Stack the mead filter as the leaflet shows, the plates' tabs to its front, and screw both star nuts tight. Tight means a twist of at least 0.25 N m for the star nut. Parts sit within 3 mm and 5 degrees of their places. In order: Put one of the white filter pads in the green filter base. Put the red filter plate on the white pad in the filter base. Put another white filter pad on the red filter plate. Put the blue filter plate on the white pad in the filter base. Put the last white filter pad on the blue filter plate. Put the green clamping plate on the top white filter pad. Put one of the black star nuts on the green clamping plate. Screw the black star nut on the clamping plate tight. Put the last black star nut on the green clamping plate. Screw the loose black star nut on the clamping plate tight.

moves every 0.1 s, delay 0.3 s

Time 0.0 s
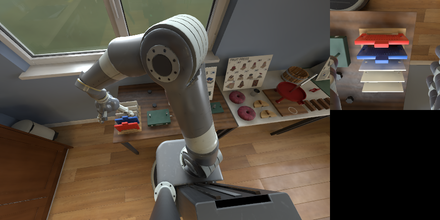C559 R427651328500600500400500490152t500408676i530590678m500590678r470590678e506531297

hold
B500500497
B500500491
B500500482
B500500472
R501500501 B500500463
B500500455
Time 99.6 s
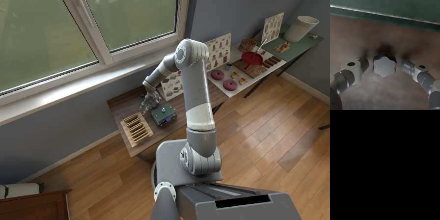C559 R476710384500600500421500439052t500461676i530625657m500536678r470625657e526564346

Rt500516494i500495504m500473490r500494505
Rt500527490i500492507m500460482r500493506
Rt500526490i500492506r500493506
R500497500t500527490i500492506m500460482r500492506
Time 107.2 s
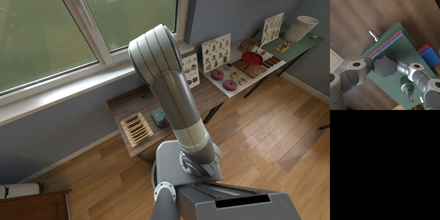C559 R513686368500600500479500402035t500470675i530594676m500528677r470595676e497540307

Rt500499500m500501500
Rt500498500m500502500
Rt500497500m500503500
Rm500503500
Rt500498500i500502499r500502499
hold
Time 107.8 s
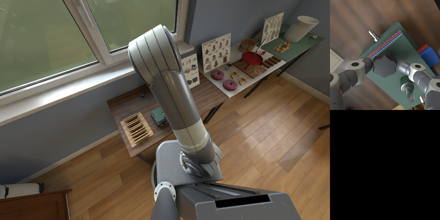C559 R513686368500600500480500402040t500467675i530594676m500530677r470595676e496540307

R500500500500497500500
R500499500500482500500i500503499r500503499
R501498501500465500500i500512494m500501500r500513493
R501498501500455500500t500499500i500518490r500516491
R500498500500450500500i500520488m500501500r500516490
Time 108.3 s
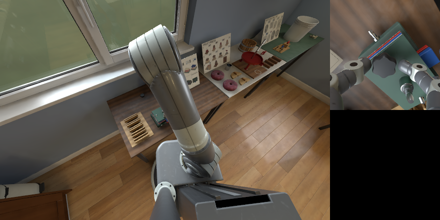C559 R513686368500600500482500402044t500465675i530596675m500533677r470597675e497540308

R500498500500448500500t500499501i500516489m500501501r500515489
R500498500500447500500i500511492r500512491
R500499500500448500500i500507494r500509493
R500500499499448500500r500505496
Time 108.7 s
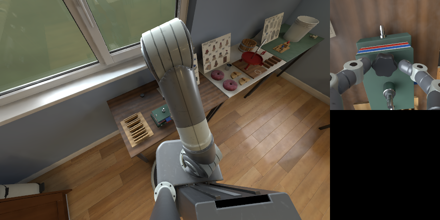C559 R513685368500600500546500411046t500464675i530612667m500533677r470611667e504537309

R500500500499448500500
R500499501500448501500i500503497
R500499500500448501500
R501500499500448500500
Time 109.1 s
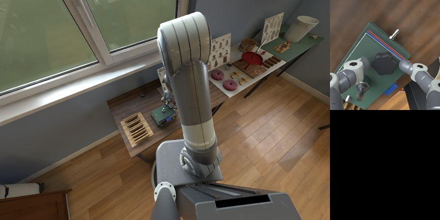C559 R513685368501600500596499473047t500464676i530623659m500534678r470624658e513535311

R500500500500448500500
R500500500499448500500
R500500500499448500500i500504496
R500500500500448500500
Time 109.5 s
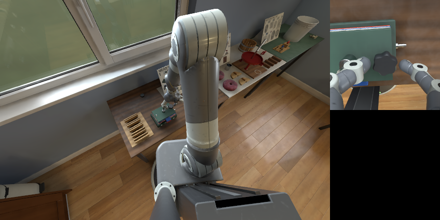C559 R513685368500600500585500552047t500464676i530622660m500534678r470624658e520534312

R500500500500448500500
R501500500500448500500i500503497
R501500500500448500500
R500500500499448500500
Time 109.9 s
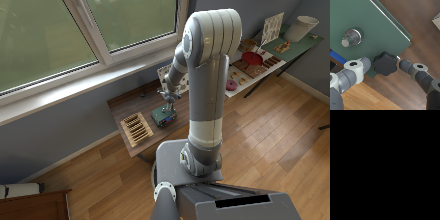C559 R513685368500600500520500598047t500464676i530622660m500534678r470624658e527534314

R500499500499448500500
R500500500500448500500i500503497
R500500499500448500500
R500500500500448500500
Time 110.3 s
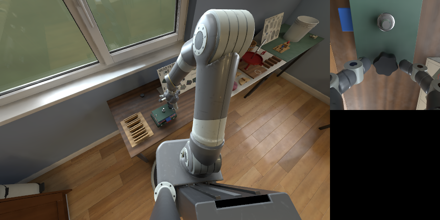C559 R513685368500600500442500582047t500464676i530621660m500534678r470624658e534534316

R500500500500448500500i500503497
R500500500499448500500
R500500500499448500500
R500500500500448500500i500503497
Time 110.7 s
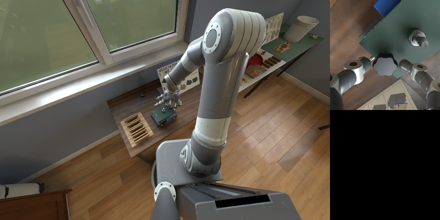C559 R513685368500600500401500513047t500464676i530620661m500534678r470624658e541535317

R500501500500448500500
R500501500500448500500i500503497m500501500
R500502500500448500500i500507494
R501502500500449500500
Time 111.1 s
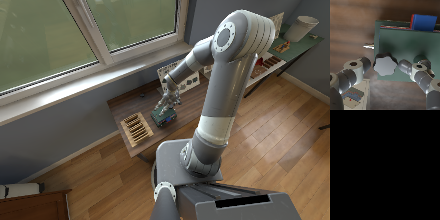C559 R513685368500600500423500437047t500464676i530619662m500533678r470624658e548537319

R500501500500452500500
R500501500500459500500i500503497
R500501500500476500500e512506503
hold
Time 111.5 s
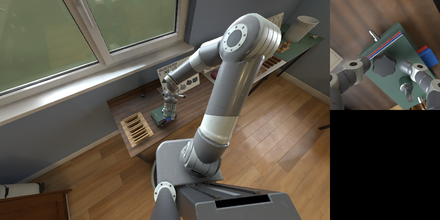C559 R513685368500600500493500400047t500464676i530622660m500534678r470624658e555540321

hold
hold
Rt500509500m500491500
Rt500504499m500495499
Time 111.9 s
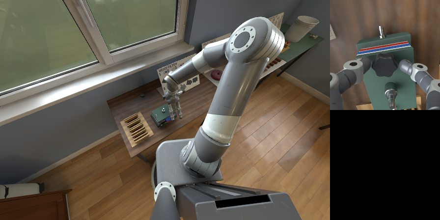C559 R513685368500600500532500405047t500464676i530624657m500534678r470624658e560542322

Rt500512497i500495504m500482495r500498502
Rt500504499i500500501m500495499r500500499
Rt500514496i500496504m500480494r500498502
Rt500524492i500493505m500466486r500495504
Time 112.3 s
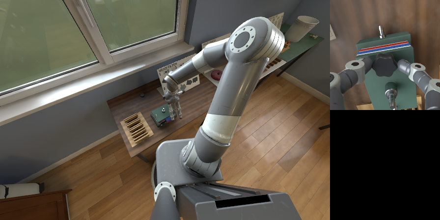C559 R513685368500600500532500405039t500467676i530624657m500530678r470624658e560542322

Rt500529489m500459481r500493506
Ri500492506r500491507
R500499499500510500500i500492505r500492506
R500499499500527500500i500492505r500493505
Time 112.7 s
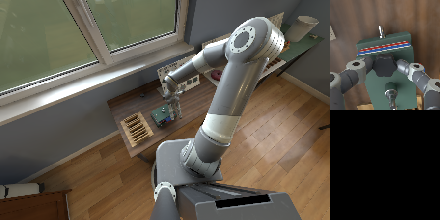C559 R513686368500600500532500405036t500469676i530621661m500528678r470621661e560542322

R500499499499541500500i500492505r500494504
R500499499499549500500i500492505r500494504
R500499499500552500500i500492504
R500499499500553500500i500492504r500496502
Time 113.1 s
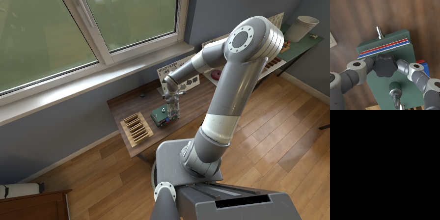C559 R513686368500600500512500401035t500470675i530610668m500527678r470611668e558541322

R500499499500553500500i500492504
R500499500500552500500
R500499500500552500500i500496502r500496502
R500499500500553501500
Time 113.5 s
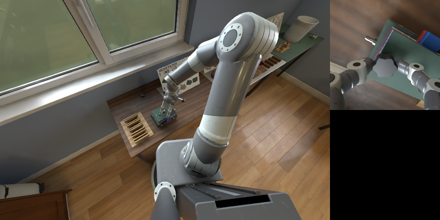C559 R513686368500600500438500421035t500470675i530600673m500527678r470605672e551538320

R500499500500553501500r500495502
R500499500500552500500
R500499500500552500500m500459481r500496502
R500499500500552501500r500496502
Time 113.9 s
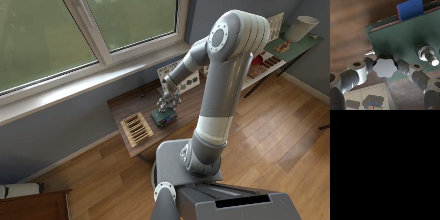C559 R513686368500600500400500492034t500470675i530595676m500528678r470602673e543536319

R500499500500552501500
R501499500500553500500
R501499500500552500500
R501499499500552500500
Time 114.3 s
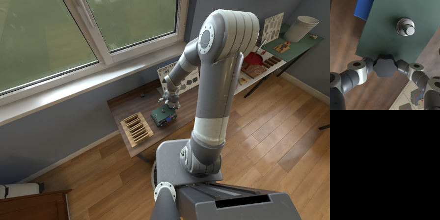C559 R513686368500600500426500567034t500470675i530595676m500528678r470597675e536535317

R501499499501553500500
R501499499501552500500
R501499499500552500500
R501499499500552500500
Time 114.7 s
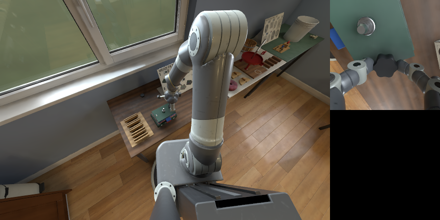C559 R513686368500600499498501600034t500470675i530595676m500528678r470595676e529535316

R501499499500552499500
R501499499500552499500
R501499499500552500500
R501499499501553500500
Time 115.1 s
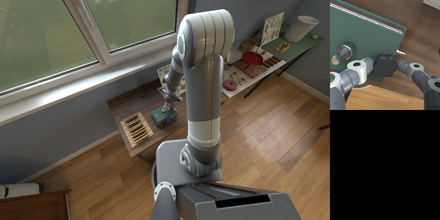C559 R513686368500600500572501570034t500470675i530595676m500528678r470595676e522535314

R501499499500553499500
R501499499500552499500
R501499499500552499500
R500499499500552499500
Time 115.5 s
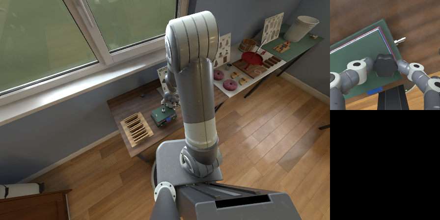C559 R513686368499600500600501495034t500470675i530595676m500527678r470595676e515535312

R500499499500552500500
R500499499500552500500e482505495
R500499499499550499500
R500499499499546499500
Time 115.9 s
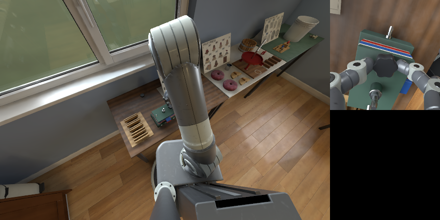C559 R513686368500600500564500424034t500470675i530595676m500528678r470595676e506537310

R500499499500533500500e481507494
R500499499500514500500
hold
hold
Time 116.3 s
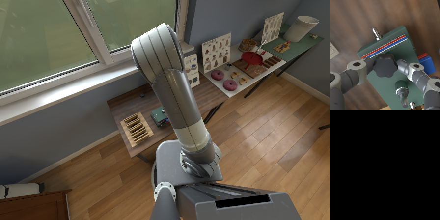C559 R513686368500600500492500400034t500470675i530595676m500528678r470595676e497540308

Rt500520493m500468487
Rt500507498m500489497
Rt500499500m500501500
Rt500498500m500502500
Rt500497500m500503500
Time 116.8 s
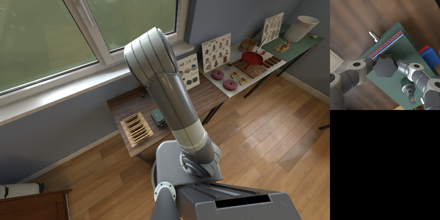C559 R513686368500600500480500402036t500469675i530595676m500528678r470595676e494541307

Rt500497500m500503500
Rt500497500m500503500
hold
Rt500499500i500510495m500502500r500510495
Ri500516491r500517491
R501499500500497500500i500517491r500517490
R501499500500482500500t500499500i500516490m500501500r500516489
R500499500500465500500i500512491r500512491
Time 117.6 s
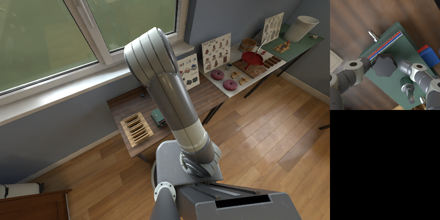C559 R513686368500600500480500402046t500464675i530596675m500533678r470596676e494541307

R500499500500455500500i500511491r500511491
R500498500500450500500r500507494
R500498500500448500500i500505496
R500498500500447500500r500502498
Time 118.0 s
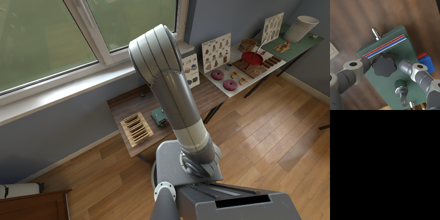C559 R513686368500600500508500400047t500464675i530616664m500534678r470617663e498540308

R500499500499448500500
R500499500499448500500r500501499
R500500500500448501500
R500500500500448501500
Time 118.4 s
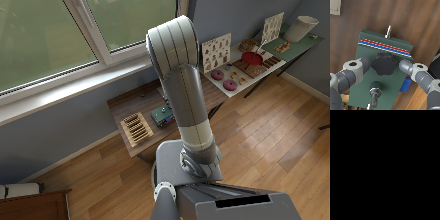C559 R513685368501600500578500437048t500463675i530624657m500534678r470624658e507536309

R500500500500448500500
R500500500500448500500
R500500499500448500500
R501499499500448500500
